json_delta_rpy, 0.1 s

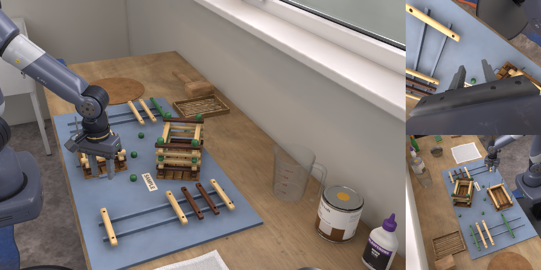R 351 -158 112, 0 0 -100, -75 67 0, 40. Base. Camera 237 -1071 794, 36 77 -53, 91 -41 2

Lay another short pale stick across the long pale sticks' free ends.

{"arm": {"position": {"x": -2.1, "y": -12.1, "z": -0.4}, "rotation": {"roll": 0.1, "pitch": 0.0, "yaw": 3.7}}}
